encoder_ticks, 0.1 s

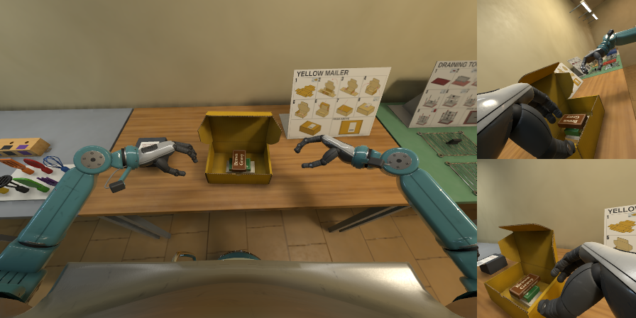R joints 4 47 -5 111 96 -48 7, 429 -207 176, -8 80 -59, 97 20 14, 42, tips 15 18 124, 21 75 125, 4 75 125. L joints 7 41 -7 116 89 -58 -26, 403 162 164, 0 -56 -83, -64 64 -43, 42, tips 15 -18 125, 21 -75 125, 4 -75 125. Torso joints 347. Base. Head 0 55. Camera 127 0 593, 58 0 -82, 0 -100 0
2089,2586,1997,3312,3135,1498,2123,42,15,18,124,21,75,125,4,75,125,2129,2510,1966,3372,3061,1389,1751,42,15,-18,125,21,-75,125,4,-75,125,347,0,0,2048,2047,2671

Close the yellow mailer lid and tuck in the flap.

2166,2531,1971,3212,3170,1492,2136,42,15,19,124,21,76,125,4,75,126,2107,2515,2014,3330,3134,1384,1781,41,15,-18,124,21,-75,125,4,-76,125,347,0,0,2048,2047,2671
